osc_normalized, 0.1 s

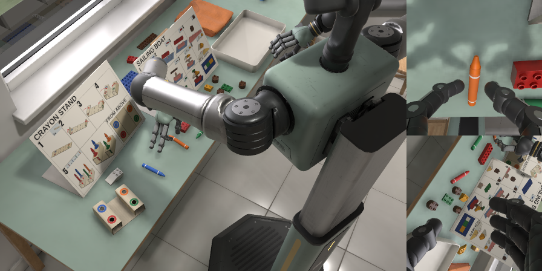R 458 -303 263, 34 69 -64, 14 64 76, 56, tips 0 -48 145, 23 26 146, 0 26 147, -23 27 147. L 512 157 37, -30 -8 -95, 25 -97 0, 23, tips 0 21 145, 23 -101 131, 0 -19 147, -23 -102 130. Base. Camera -328 697 1336, 47 -39 -79, -60 -80 3

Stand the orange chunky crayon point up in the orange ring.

[0.000, 0.000, 0.000, 0.000, 0.000, 0.000, 0.11, 0.000, 0.000, 0.000, 0.000, 0.000, 0.000, 0.000, 0.000, 0.000, 0.000, 0.000, 0.000, 0.001, 0.000, -0.014, 0.000, 0.000, 0.000, 0.64, 0.000, 0.000, 0.000, 0.000, 0.000, 0.000, 0.000, 0.000, 0.000, 0.000, 0.000, 0.000, 0.000, 0.000, 0.000]
